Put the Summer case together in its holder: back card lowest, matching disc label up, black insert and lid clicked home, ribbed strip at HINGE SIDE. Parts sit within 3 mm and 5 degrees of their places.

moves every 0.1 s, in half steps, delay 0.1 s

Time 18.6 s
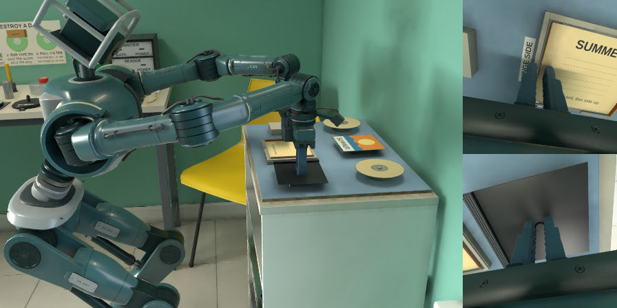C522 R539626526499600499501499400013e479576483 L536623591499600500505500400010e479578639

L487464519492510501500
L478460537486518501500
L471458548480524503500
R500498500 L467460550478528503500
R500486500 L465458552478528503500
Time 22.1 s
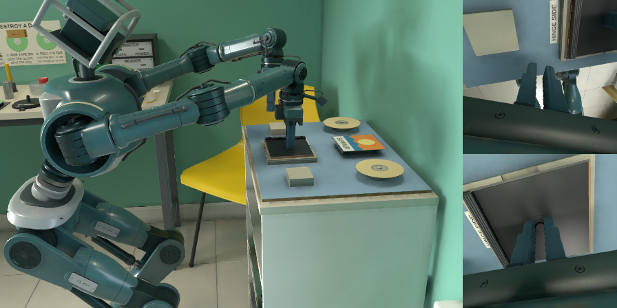C522 R537627572498600500505500400013e484577520 L526608608494598479476478405010e471577661

R498504502500500498500
R498506502
R500506498
R500504500
hold
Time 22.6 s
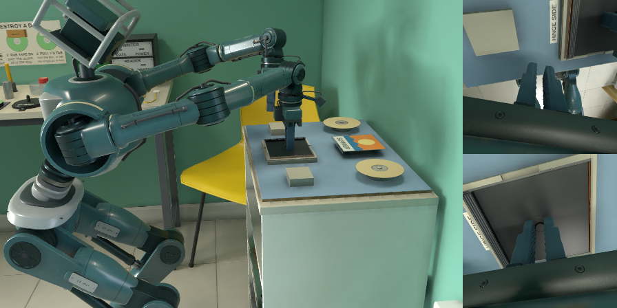C522 R537627572499600499505499400013e484577520 L526608608494598479476478405010e471577661

hold
R500512500
R500520500
R500526500
R500534500
R500542500
R500548500
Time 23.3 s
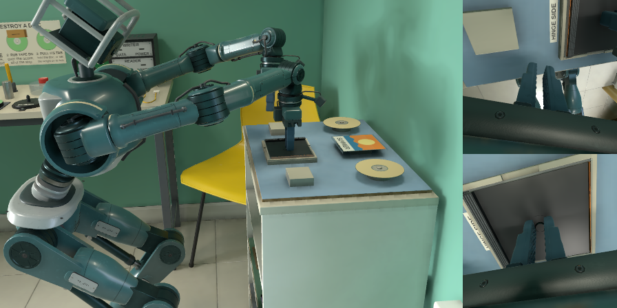C522 R537628572500600500504500400013e485577519 L526608608494598479476478405010e471577661

R500548500
hold
hold
R500540498498500504510
R500530498498500504506
R500522498
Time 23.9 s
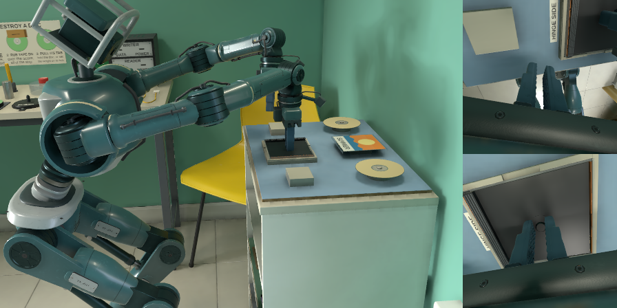C522 R537628573500600500505500400021e484577520 L526608608494598479476478405010e471577661

R499514492498500502500
R500508494
R500500494
R500490494
R502478496500502500500
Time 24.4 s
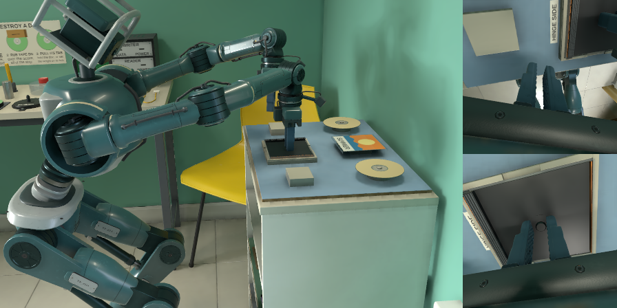C522 R537626572499600499505499400019e484577520 L526608608494598479476478405010e471577661

R509478489506512496500
R517484479513524489500
R520490469515530487500
R520490471515530487500
R520490471517528487500
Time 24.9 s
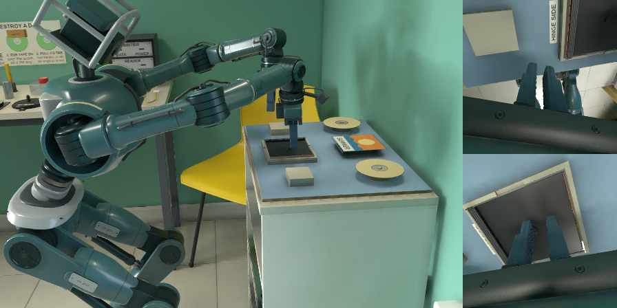C522 R542622566510599510483511402019e484574508 L526608608494598479476478405010e471577661

R522490471517528487500
R522490469515530487500
R522490471515530487500
R522490471517530485500
R524492468517530485500e487492451
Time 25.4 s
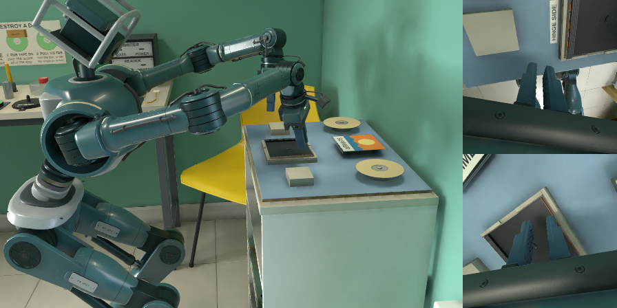C522 R547620559525595519463527411019e482574493 L526608608494598479476478405010e471577661

R524494468515528487500
R524494466515530487500
R524496468515530487500
R526496468515530487500
R526498468517528487500
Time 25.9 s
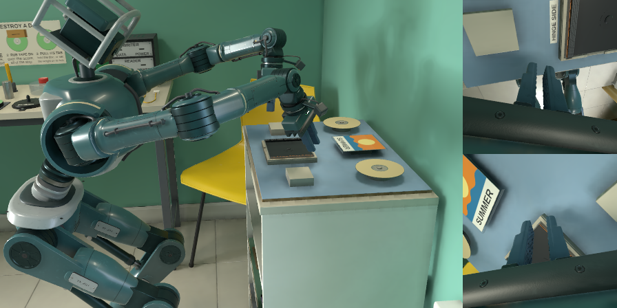C522 R554619549544587523444546431019e479573483 L526608608494598479476478405010e471577661

R526498466517528485500
R528500466515530485500
R528502468515530487500
R528502466515530487500
R528504464515530487500
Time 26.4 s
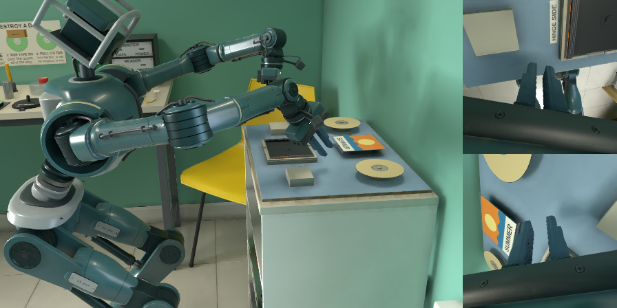C522 R561619541561577520436562455019e476575476 L526608608494598479476478405010e471577661

R528504466515530487500
R528506466517528487500
R528504466517528487500
R528504462515530487500
R528504464515530485500
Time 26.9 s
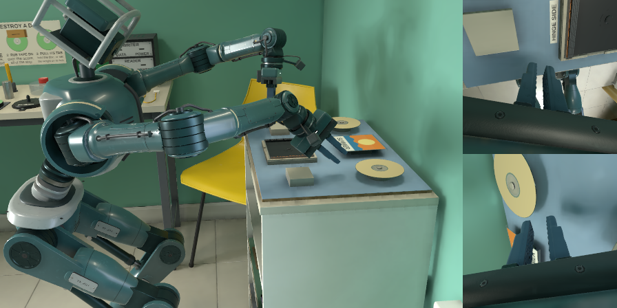C522 R567620532573567514436574480019e474578472 L526608608494598479476478405010e471577661

R526504466515528487500
R517504479509518491500
hold
R500500500
hold
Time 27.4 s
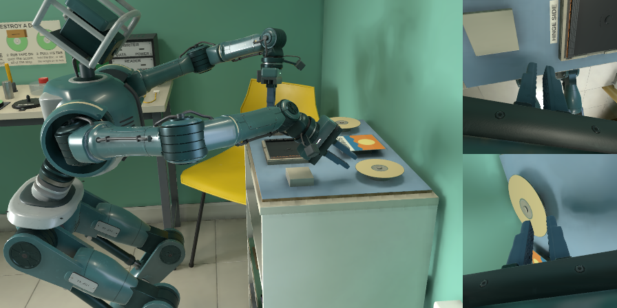C522 R571620528579561508439579493019e474580471 L526608608494598479476478405010e471577661

R502502500
R510514501500500502500
R520526503
R528528504498500502500
R528524504e514504525
R524518502
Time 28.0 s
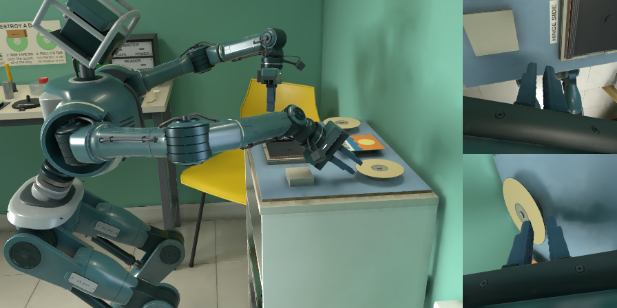C522 R576626528578563508438578493019e477582475 L526608608494598479476478405010e471577661

R516512501
hold
hold
hold
hold
R500500500500500500497
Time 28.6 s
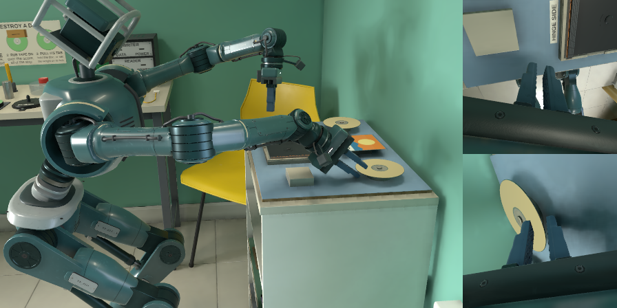C522 R578627528578562508438578493017e478583477 L526608608494598479476478405010e471577661

hold
R500500500500500500497
hold
R500500500500500500497
hold
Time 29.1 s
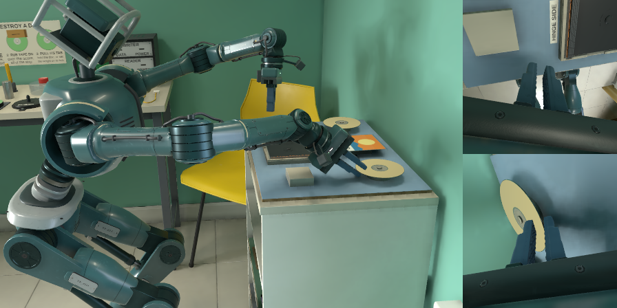C522 R578627528578562508438578493010e478583477 L526608608494598479476478405010e471577661

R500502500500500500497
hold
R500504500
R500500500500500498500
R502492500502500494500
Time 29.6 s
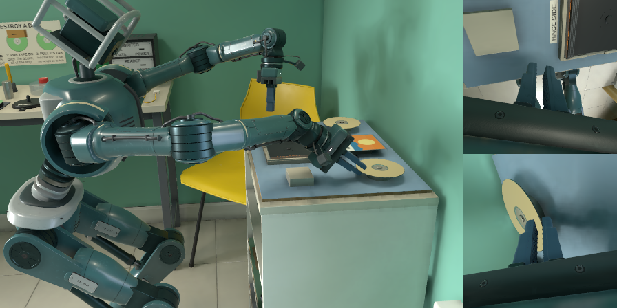C522 R578626529580560508440580493008e478583476 L526608608494598479476478405010e471577661

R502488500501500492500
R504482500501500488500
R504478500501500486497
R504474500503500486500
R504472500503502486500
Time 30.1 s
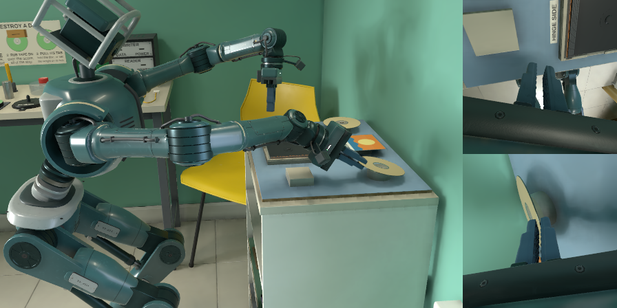C522 R579620529586550509451587495002e476583474 L526608608494598479476478405010e471577661

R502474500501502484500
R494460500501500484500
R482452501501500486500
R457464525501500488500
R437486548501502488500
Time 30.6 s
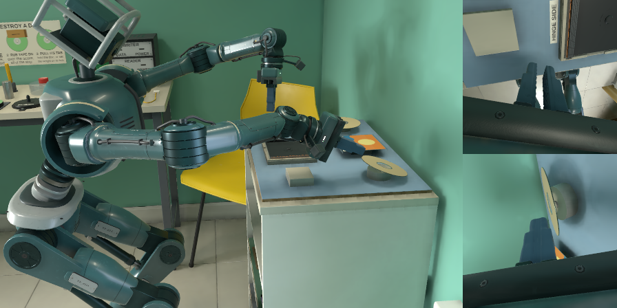C522 R575611530592539509461592495000e474583470 L526608608494598479476478405010e471577661

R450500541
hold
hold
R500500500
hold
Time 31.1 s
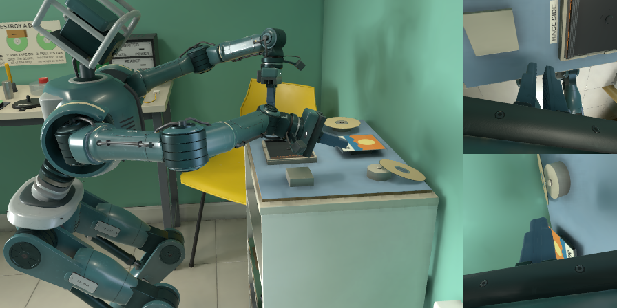C522 R569611536593536509464593496000e474583470 L526608608494598479476478405010e471577661

hold
R504502496500498500516
R525512482502490506500
R546524467505480512500
R558528458505474514500
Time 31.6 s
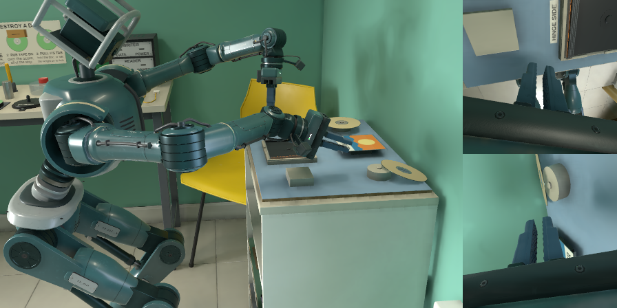C522 R573614533590540515460592495016e473584469 L526608608494598479476478405010e471577661

R556528458505472514500
R548520467505476510500
R540514471504480508500e509498513
R536514474502482508500e513526513
R538516472502482508500e517550517
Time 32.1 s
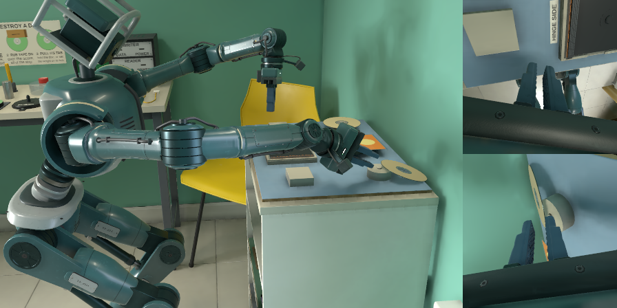C522 R587620523580548536453587489016e475585470 L526608608494598479476478405010e471577661

R538520472503482510500e520566527
R536518472502482508500
R521514483502486506500
R508506494
hold
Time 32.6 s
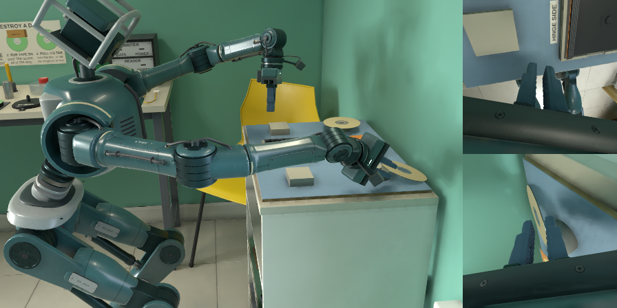C522 R593623518573551546449585486016e479596477 L526608608494598479476478405010e471577661

hold
R510508507
R521514517
R525518520
R523516517
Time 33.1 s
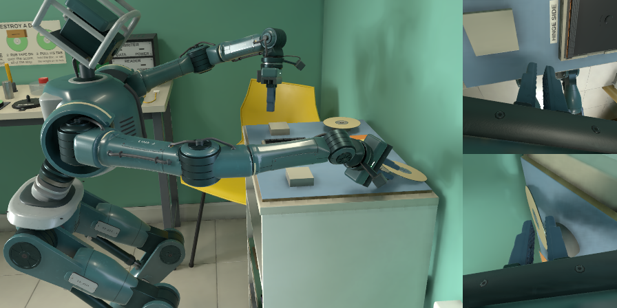C522 R596625521573551546449585485016e482597484 L526608608494598479476478405010e471577661

R519512511
R513510509
R506504504
hold
hold
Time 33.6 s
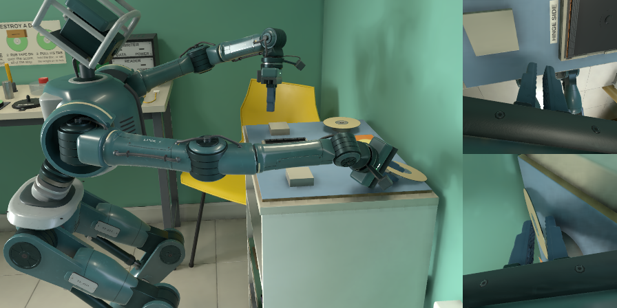C522 R599627522573551545449585485016e484598491 L526608608494598479476478405010e471577661

hold
R500500500500500500496
hold
R500500500500500500497
hold
R500500500500500500497
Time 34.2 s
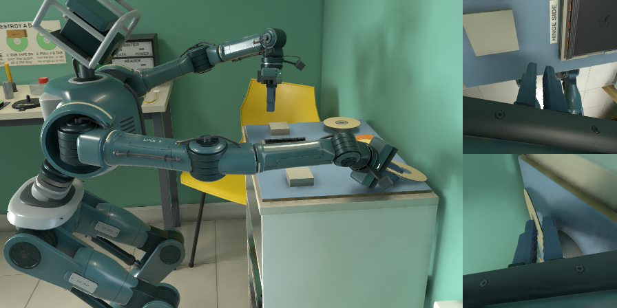C522 R599627522573551545450585485005e484598491 L526608608494598479476478405010e471577661

hold
R500500500500500500497
R500502500
hold
hold
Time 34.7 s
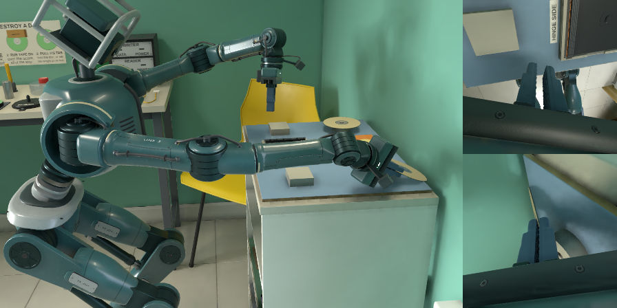C522 R599626523574549546451586487002e484598490 L526608608494598479476478405010e471577661

hold
R496512498496498506506
hold
hold
R498506500496500502506
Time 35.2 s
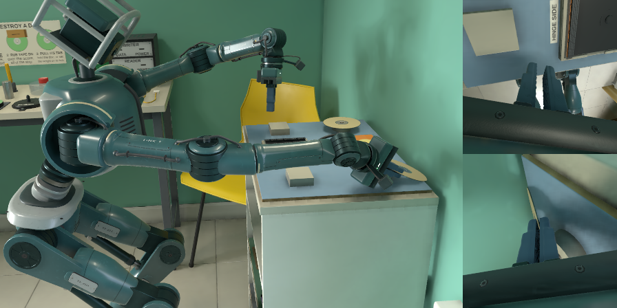C522 R599626522574550546451586486003e484598491 L526608608494598479476478405010e471577661

R498504500498500500500
R498500500500500498500
R498496498502500496500
R498492498504500494500
R500490498505500492500
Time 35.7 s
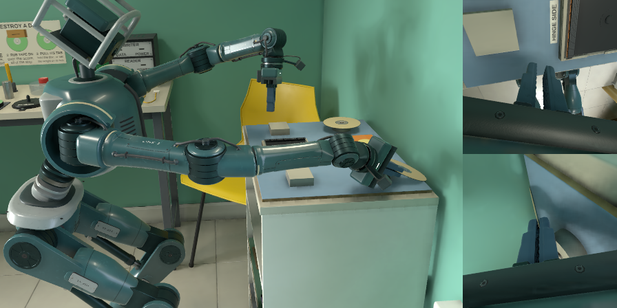C522 R599625522576546546454588488002e483599487 L526608608494598479476478405010e471577661

R500486500505502490506
R498484500505502488500
R498476498505502488490
R498470498507502486500
R496472500507500488500
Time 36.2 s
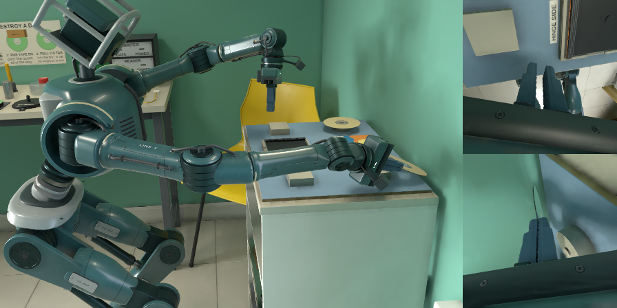C522 R599620522581534547464593494000e481601481 L526608608494598479476478405010e471577661

hold
R500496500502500498500
hold
hold
hold
R500500502e500482498
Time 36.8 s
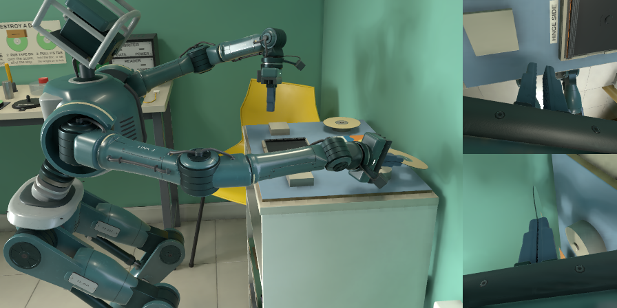C522 R599618522582531547467594496000e480602480 L526608608494598479476478405010e471577661

Re502472498
Re500474498
Re502476500
Re500476500
Re502480500
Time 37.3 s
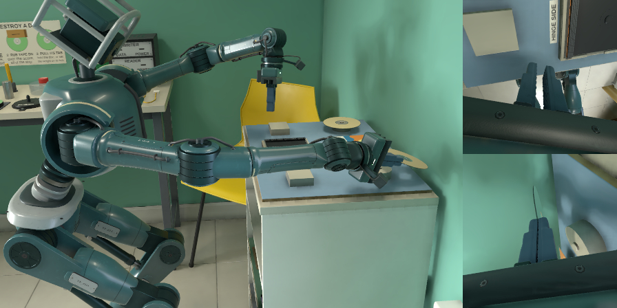C522 R599618522582531547467594496000e480595480 L526608608494598479476478405010e471577661

Re502478504 Le500498500
hold
R496496504498500498500e498476500
R473488520496504496500
R448478533492508493500
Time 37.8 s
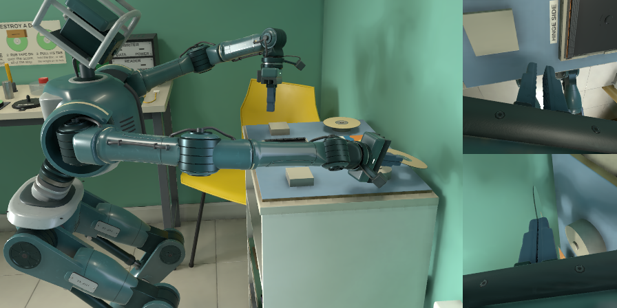C522 R595617525584530545469595494000e479588479 L526608608494598479476478405010e471577661

R431478542489512491500
R419476549489514489500e471378510
R411480552489514491500e471396520
R407490552494518494500e475428516
R407496554498518496500e484462507
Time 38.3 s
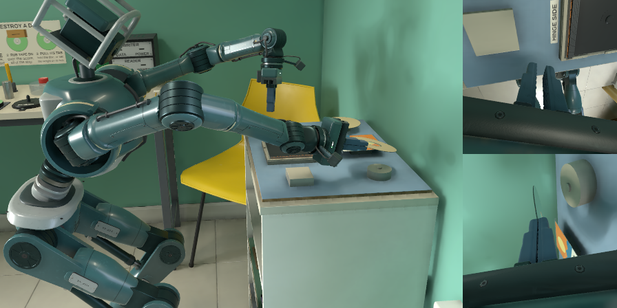C522 R573611538592526531476597491000e472562479 L526608608494598479476478405010e471577661

R405500558500518496500e494482506
R405500558500518496500e501484520
R408500560500518496500
R406498562502518496500
R406498560502518496500
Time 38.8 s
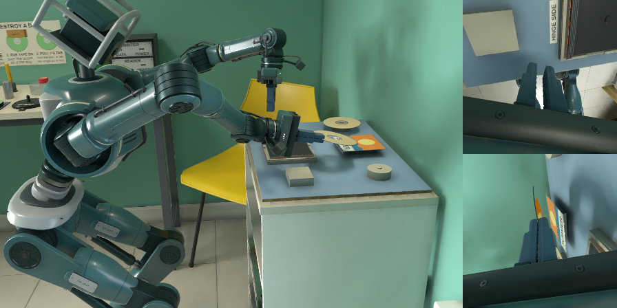C522 R549611552596522515478598496000e472556486 L526608608494598479476478405010e471577661

R405502558502518496500
R409508554502516494500
R415520547501514492500
R426530537501508486500
R436538528501502482500
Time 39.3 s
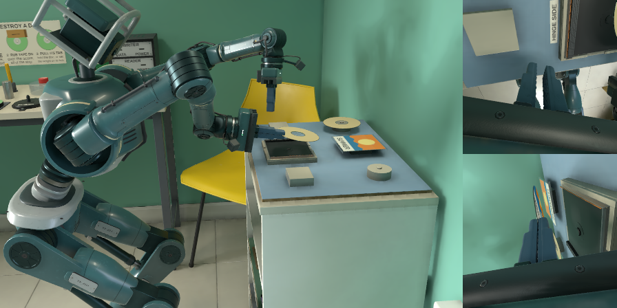C522 R527615564599513504487599498000e477556505 L526608608494598479476478405010e471577661

R439546522501500482500
R449542517501500484500
R471524510
R492506502
hold
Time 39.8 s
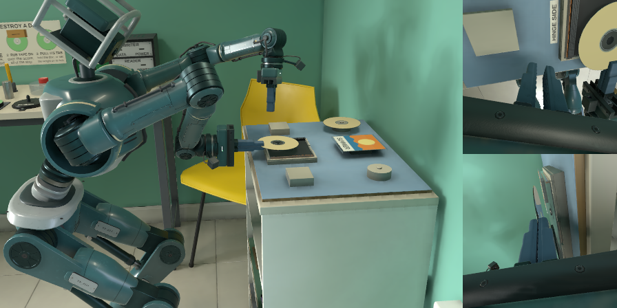C522 R518622567600505505495600499000e481564517 L526608608494598479476478405010e471577661

hold
hold
R502512498502500498500
R502524496502500496500
R502524498
R500514500
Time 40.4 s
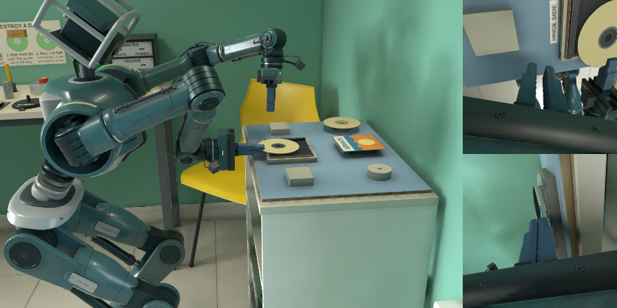C522 R519626567600503505497600500000e482568518 L526608608494598479476478405010e471577661

hold
hold
hold
R500500500500500500510
hold
hold
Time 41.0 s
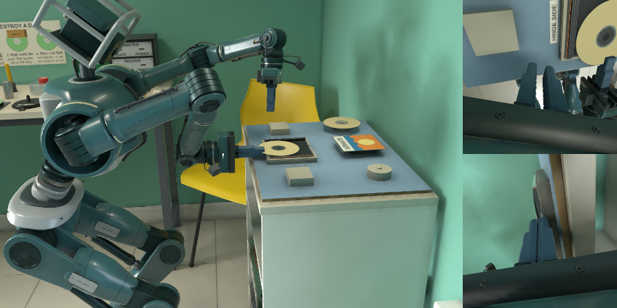C522 R519626567600503505497600500009e482568518 L526608608494598479476478405010e471577661

hold
R486500499
R462498498
R458486501500502506500
R478464507499502518500
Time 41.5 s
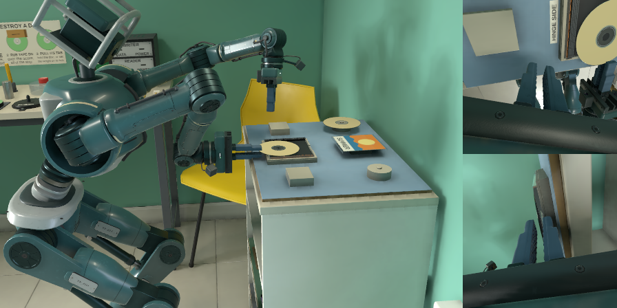C522 R513625567600504504496600500010e482568519 L526608608494598479476478405010e471577661

R517460517498500528500
R556478527498498532500
R572500524500500532500
R561514514500500528500
R538518506499498520500
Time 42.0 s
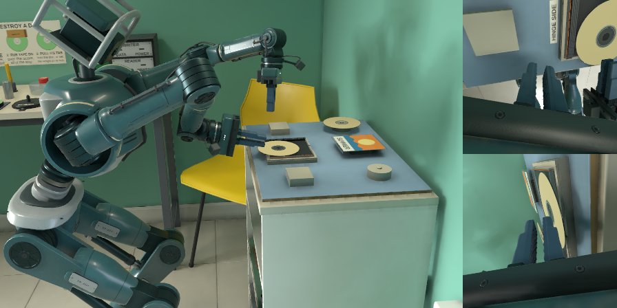C522 R523621571596528504472596499010e479561509 L526609608494598479476478405010e471577661

R518516501
R510510499
R512506501
R518508501
R518508501
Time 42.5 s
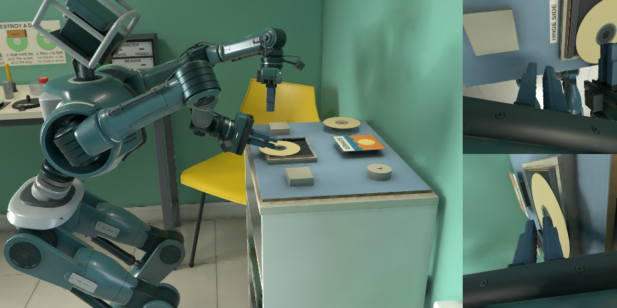C522 R528623572594534504467594499009e480562508 L526608608494598479476478405010e471577661

R518508499
R520508499
R520508499
R520508499
R516510499
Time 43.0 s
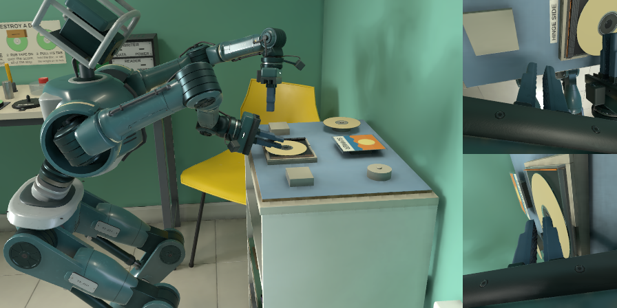C522 R533623572594533505467594499009e480562507 L526608608494598479476478405010e471577661

R508510499
R504496500500502504500
R506480502501500508500
R516466499500492504500
R528464492502480496500
